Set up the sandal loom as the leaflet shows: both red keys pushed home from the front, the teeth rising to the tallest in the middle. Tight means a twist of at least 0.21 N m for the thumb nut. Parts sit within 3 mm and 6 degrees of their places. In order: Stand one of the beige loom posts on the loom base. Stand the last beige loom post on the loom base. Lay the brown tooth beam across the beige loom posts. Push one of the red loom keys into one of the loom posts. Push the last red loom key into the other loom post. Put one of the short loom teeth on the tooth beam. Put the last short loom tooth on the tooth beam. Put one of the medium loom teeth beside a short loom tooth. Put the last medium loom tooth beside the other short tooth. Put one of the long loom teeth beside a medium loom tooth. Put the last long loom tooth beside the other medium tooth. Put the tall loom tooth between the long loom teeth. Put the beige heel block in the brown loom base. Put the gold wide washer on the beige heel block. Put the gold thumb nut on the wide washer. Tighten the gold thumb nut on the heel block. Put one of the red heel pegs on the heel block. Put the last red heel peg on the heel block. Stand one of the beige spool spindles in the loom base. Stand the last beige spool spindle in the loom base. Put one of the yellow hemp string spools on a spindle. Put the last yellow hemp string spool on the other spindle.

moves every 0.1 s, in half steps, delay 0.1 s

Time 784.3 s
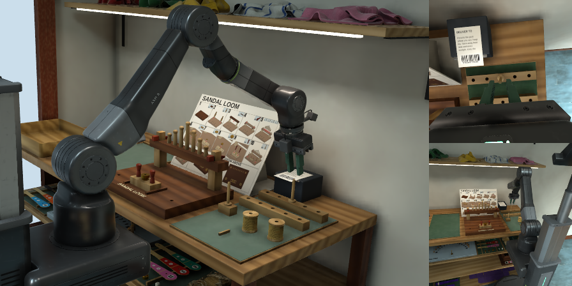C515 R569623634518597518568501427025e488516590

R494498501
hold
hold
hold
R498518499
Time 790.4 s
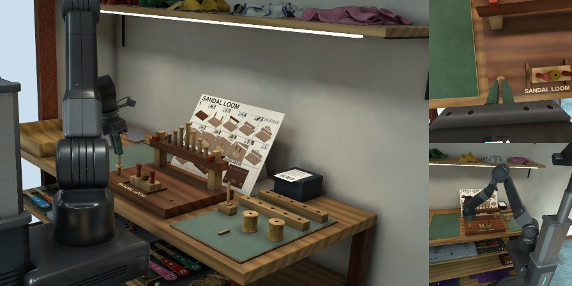C515 R427629680520597517568500426008e415506605

hold
R501500498
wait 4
R501498496
R499498494502500501500
R498500493
R499506494
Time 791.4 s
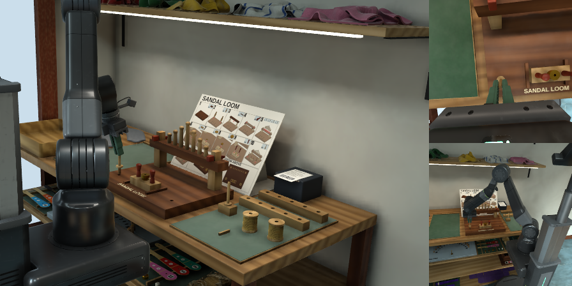C515 R427629679519597518568500426008e415506605

R500508497
R501510498
R501508498
R500510497
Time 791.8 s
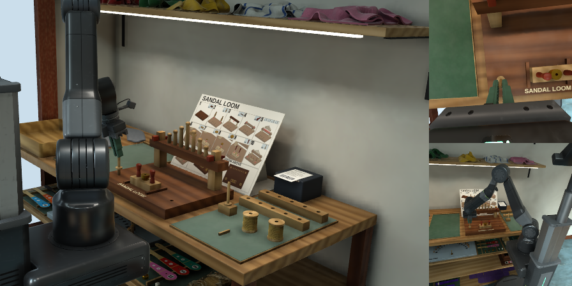C515 R426631679519597518568500426008e415507606

R500510497
R501510498
R501508498
R501508498
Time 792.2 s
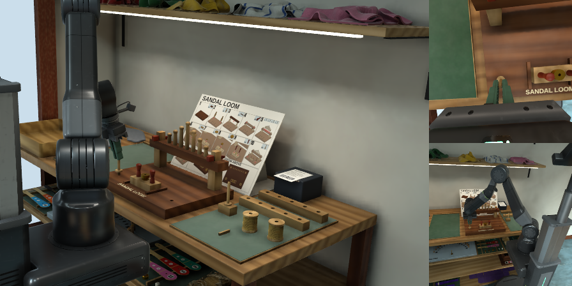C515 R426633679519597518568500426008e415508607

R500508497
R500510497
R500508497
R501508498
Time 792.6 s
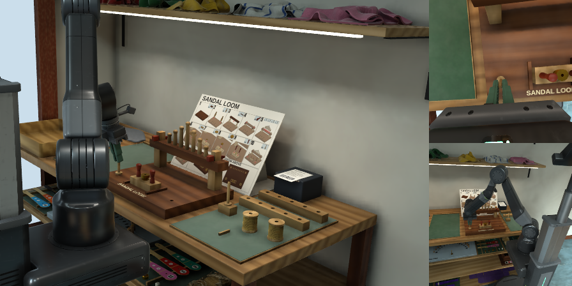C515 R426635679519597518568500426008e414509609

R501508498
hold
hold
R501500498
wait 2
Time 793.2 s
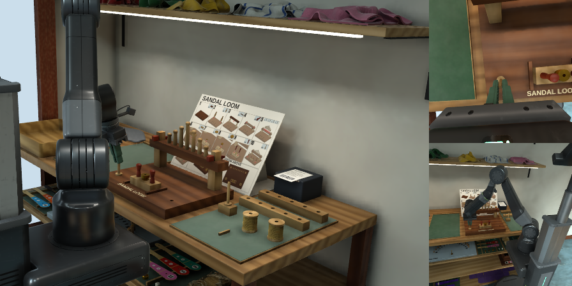C515 R426636679519597518568500426008e414509609

hold
R501498498
hold
hold
hold
R500498497500500500515
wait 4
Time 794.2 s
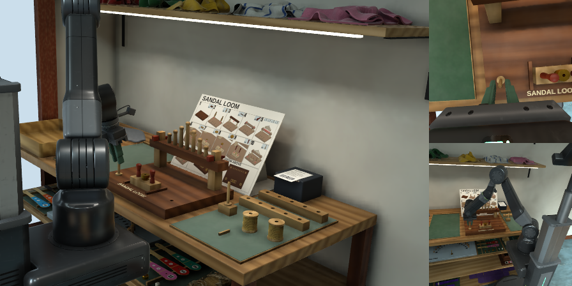C515 R426636679519597518568500426023e414509609

hold
R501496498
R496480495
R494460488
R500440480499500502500
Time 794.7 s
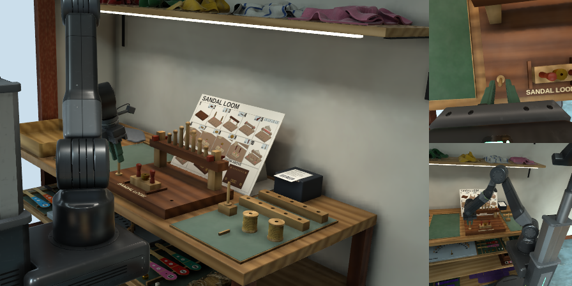C515 R426633678519597518568500426023e414508608

R513432472499500502504
R543436460498500503500
R571448448498500503500
R590462443498500503500
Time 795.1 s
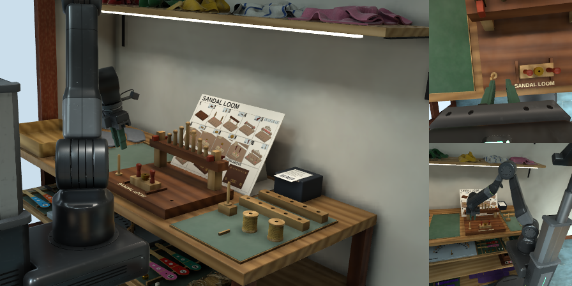C515 R432620672517597517568501426025e418501597

R596474442496500502500
R596486442495500504500
R597492440495500504500
R600498440495500504500
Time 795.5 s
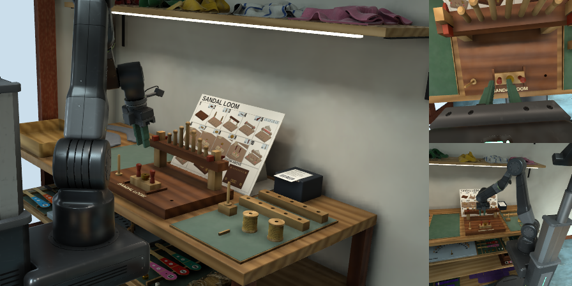C515 R452615660514598514568501427027e428495587

R599502441496500505500
R599508441496500505500
R597510440496500502500
R597512440496500502500
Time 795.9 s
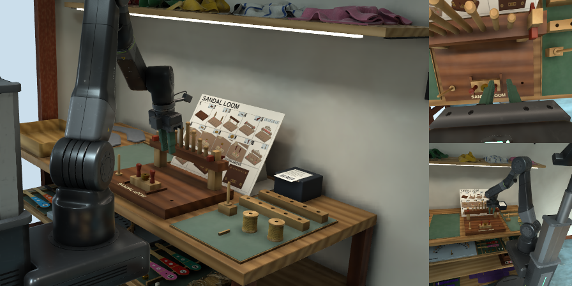C515 R476617646510599511568501427027e438494581

R599514441496500502500
R599514441495502504500
R598516443495502504500
R598516443496500502500
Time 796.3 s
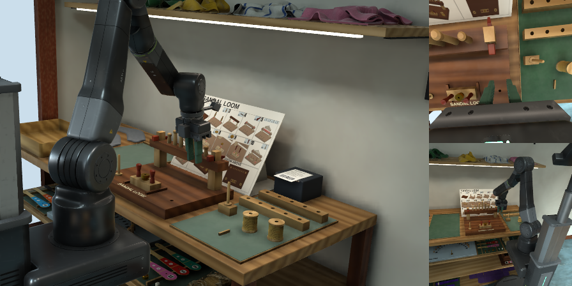C515 R494619635507599509568501426027e446494581

R595516443496500502500
R580512450
R564510461497500500500
R545506474
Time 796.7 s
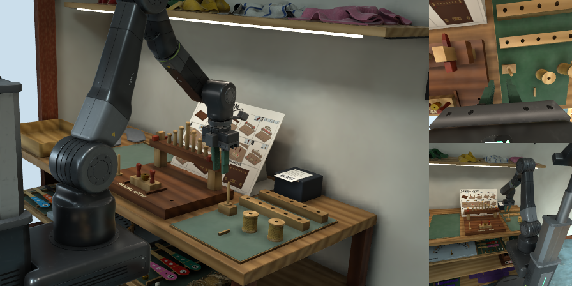C515 R514623624505600507568501427027e459498582

R529504482
R513502490
hold
hold
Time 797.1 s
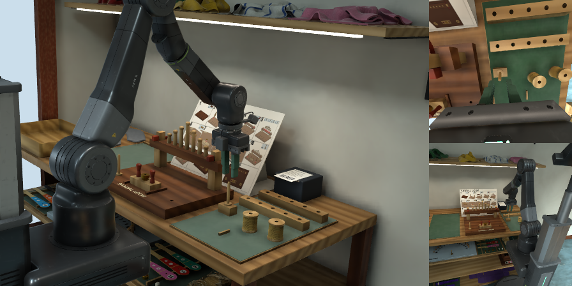C515 R519623621505600506568501427027e462498582

hold
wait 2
R497498500
hold
hold
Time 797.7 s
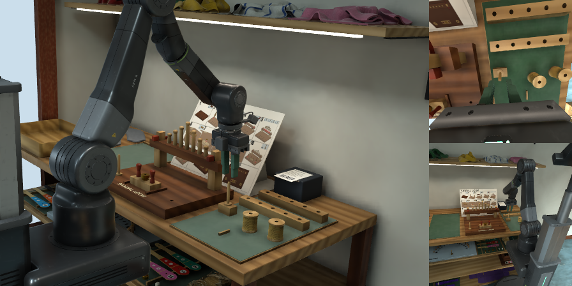C515 R518623621506600506568501426027e461498582

hold
R498518499
R497538500
R497544500
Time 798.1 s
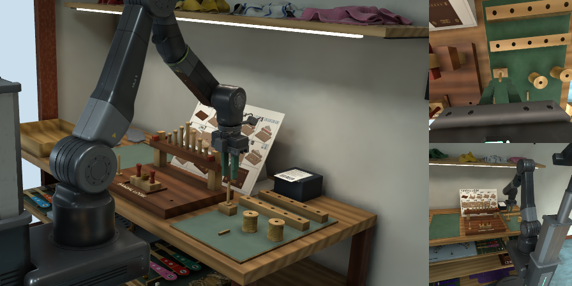C515 R518626621506600506568501426027e462499583

R498538499500500497500
R498530499
R498520499
R498510499
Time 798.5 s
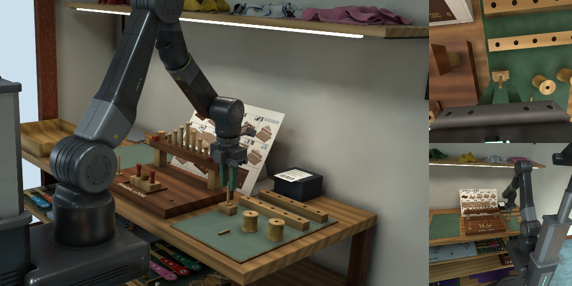C515 R518634622507600506568500427027e466502587

R500506497500500500474
hold
R498502499
hold
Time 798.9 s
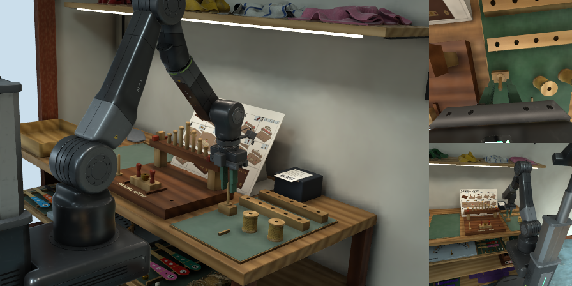C515 R518635622506600506568500427027e467503589

hold
hold
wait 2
R498478499
R498458499
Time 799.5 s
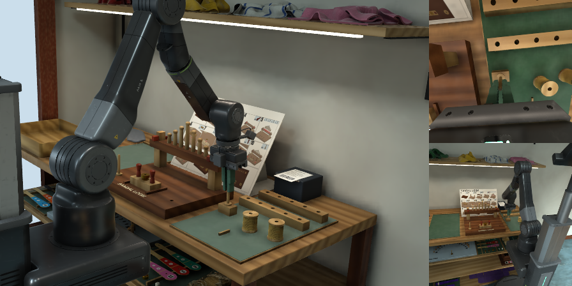C515 R518636622506600505568500427008e467503589

R488446499
R474448501
R444460505
R411476509
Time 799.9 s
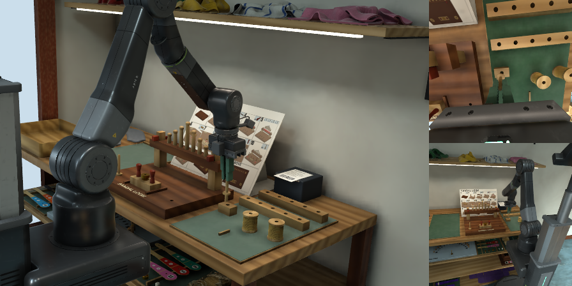C515 R516626622507600506568500426008e461499583

R393490510
R387500511502500501500
R390510510
R400514510
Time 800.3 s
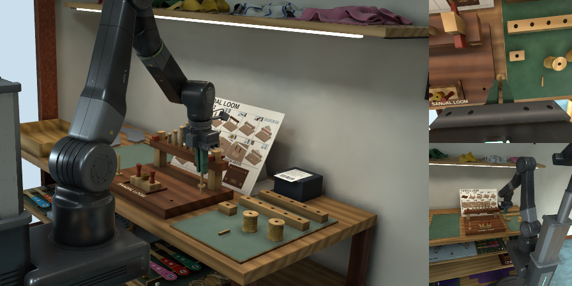C515 R495623624507600506568499426008e448494579

R421516509
R446516505
R470516503
R484516501
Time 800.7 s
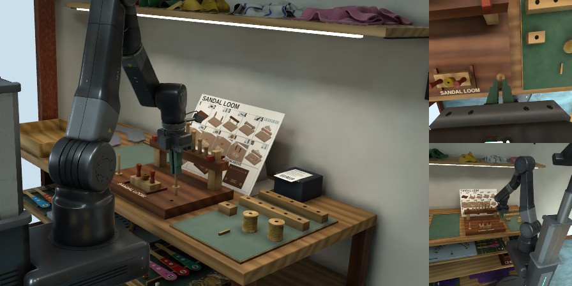C515 R478626626507600506568500426008e441493579

R493510500
hold
hold
hold
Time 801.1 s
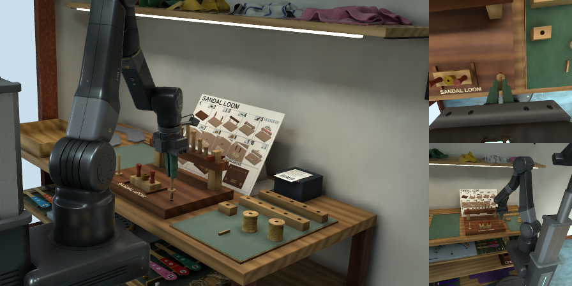C515 R475629626506600506568500426008e441494581

hold
hold
R501500498
hold
R501498498
R501498498
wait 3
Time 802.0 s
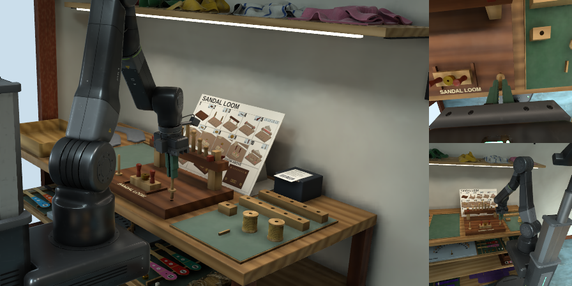C515 R476628626506600506568500426008e441494581

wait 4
R498502499
R498506499
R498510499
R500512497
R500512497
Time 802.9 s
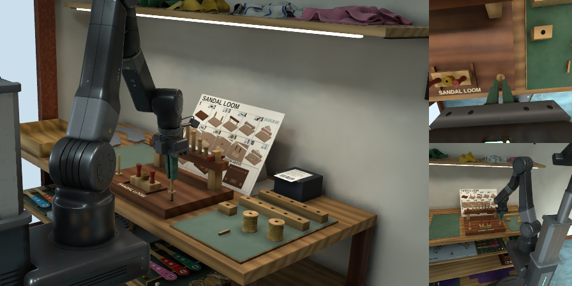C515 R476630626506600506568500426008e441494582

R500510497
R498512499
R498512499
R498510499
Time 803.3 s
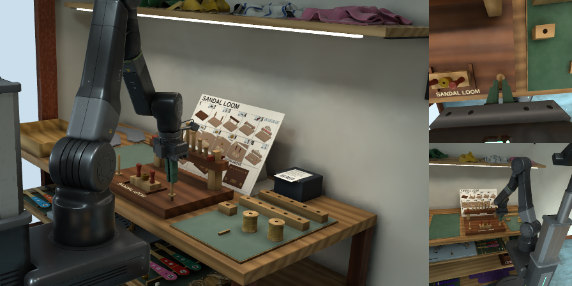C515 R476633626507600506568500426008e442495584

R500510497
R500512497
R500512497
R498510499
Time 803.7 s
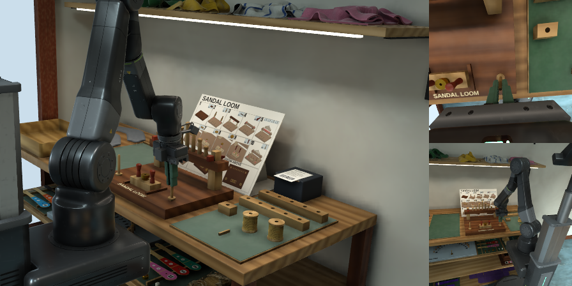C515 R476635626507600506568500426008e443496587

R498510499
R498508499
R500500497
hold
hold
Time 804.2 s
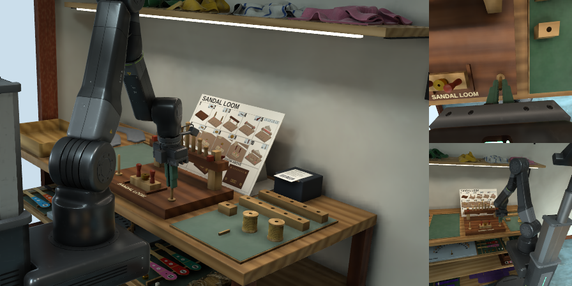C515 R476636626507600506568500427008e443497588

hold
hold
hold
R498500499500500500515
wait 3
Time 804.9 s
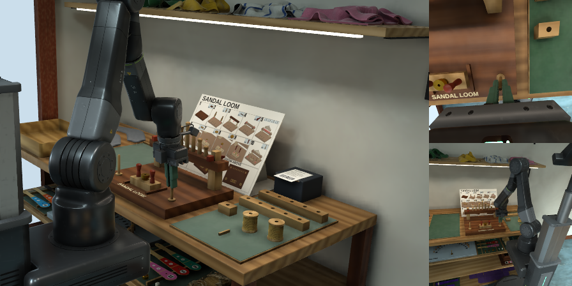C515 R476636626507600506568500426008e443497588

hold
R501498498
R500494497
R498474496
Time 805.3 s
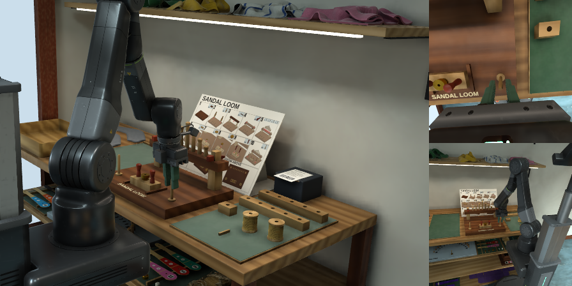C515 R476636626507600506568500426023e443497588

R499456494
R506444489
R520448483500500500540
R548464469500500500540
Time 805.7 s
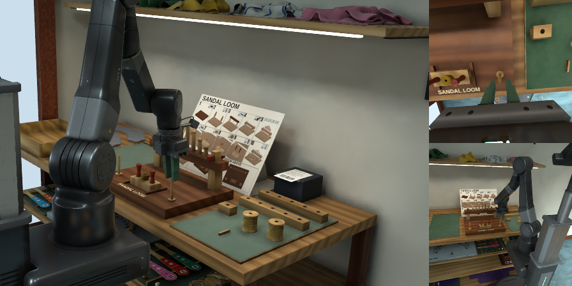C515 R476628625507600506568500426023e441493580

R575484453499500502540
R590500447499500502540
R594510448500500500540
R592518447498500499520
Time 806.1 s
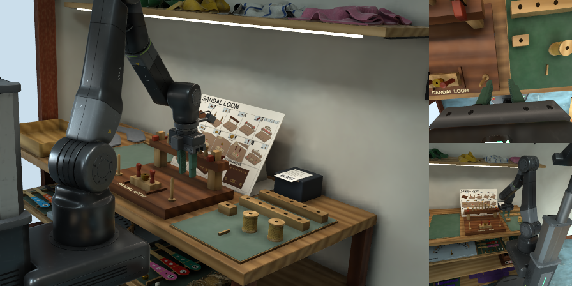C515 R490624617505600506568501427046e446492574

R594518445
R594518445
R595518446
R592520447
